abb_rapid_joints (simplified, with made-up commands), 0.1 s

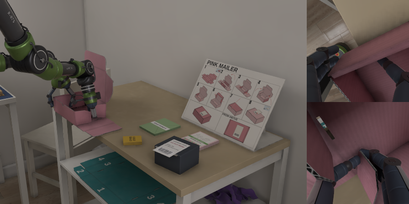R joints -25 23 53 -19 -85 -35, 574 -13 817, 29 27 -92, 35 87 36, 0, tips 0 -3 141, 12 10 146, -12 10 147. L joints -1 2 83 22 -56 133, 522 192 835, -1 10 -99, 78 -62 -7, 71, tips 0 45 145, 12 -43 146, -12 -43 146. Torso joints 756. Base. Camera -294 -1386 1481, 63 70 -35, 74 -67 0
T_ROB_R: MoveAbsJ [-24.8,22.6,53.3,-18.7,-85.2,-35.1], v10, fine, tool0;
T_ROB_R: g_MoveTo 0.0;
T_ROB_R: Set_thumb [0.0,-2.8,140.9];
T_ROB_R: Set_index [11.5,10.2,146.4];
T_ROB_R: Set_middle [-11.5,9.5,146.7];
T_ROB_L: MoveAbsJ [-1.1,2.3,83.2,22.0,-56.0,133.5], v10, fine, tool0;
T_ROB_L: g_MoveTo 70.6;
T_ROB_L: Set_thumb [0.0,44.5,145.2];
T_ROB_L: Set_index [11.5,-42.9,146.3];
T_ROB_L: Set_middle [-11.5,-43.4,146.5];
Set_torso [756.1];
Set_base [0.0,0.0,0.0];

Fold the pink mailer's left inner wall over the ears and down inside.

T_ROB_R: MoveAbsJ [-25.1,24.5,47.7,-19.3,-82.8,-33.9], v300, fine, tool0;
T_ROB_R: g_MoveTo 0.5;
T_ROB_R: Set_thumb [0.0,8.4,136.2];
T_ROB_R: Set_index [11.5,-8.9,139.0];
T_ROB_R: Set_middle [-11.5,-6.1,140.2];
T_ROB_L: MoveAbsJ [4.6,1.5,81.7,37.9,-61.0,100.6], v800, fine, tool0;
T_ROB_L: g_MoveTo 68.3;
T_ROB_L: Set_thumb [0.0,43.5,145.2];
T_ROB_L: Set_index [11.5,-42.9,147.3];
T_ROB_L: Set_middle [-11.5,-42.0,146.0];
Set_torso [754.9];
Set_base [0.2,0.1,0.0];
